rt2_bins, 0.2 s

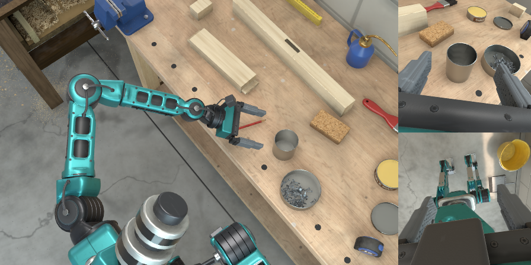R 269 -92 324, 0 0 -100, 0 -100 0, 94. L 577 165 147, 64 -65 -41, -71 -70 0, 94. Camera 172 -197 1364, 20 35 -92, 79 -61 -6

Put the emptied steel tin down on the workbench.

1 128 128 128 128 128 128 0 128 128 128 128 128 128 0
